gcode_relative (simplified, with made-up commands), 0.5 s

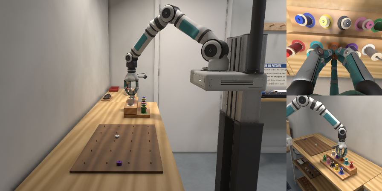R 524 -377 130, 0 0 -100, 78 63 0, 17, tips 0 -16 147, 15 -5 147, 10 13 147, -10 14 147, -16 -5 146. Base. Camera 455 1190 396, -1 -98 -18, -100 1 1

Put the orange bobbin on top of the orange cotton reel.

G91 G1 X0.0 Y0.0 Z0.0 A0.0 B0.0 C0.0 S25.8
M100 (thumb) 0.0 -6.8 0.8
M100 (index) 7.6 -2.7 1.2
M100 (middle) 4.4 6.2 1.4
M100 (ring) -5.0 6.1 1.3
M100 (little) -6.8 -2.3 1.4
